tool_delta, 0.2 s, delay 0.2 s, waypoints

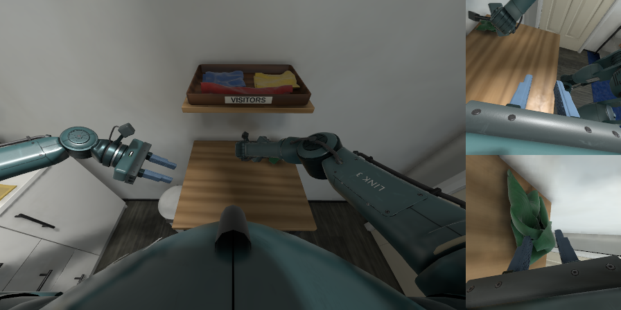R 186 538 522, 71 50 50, 41 -87 28, 40. L -185 371 266, 82 57 1, 1 -1 -100, 39. Base. Head 0 48. Camera 597, 0 74 67, 100 0 0

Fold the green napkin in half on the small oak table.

R492497502500500500500 L500500500 B500500500 E501500
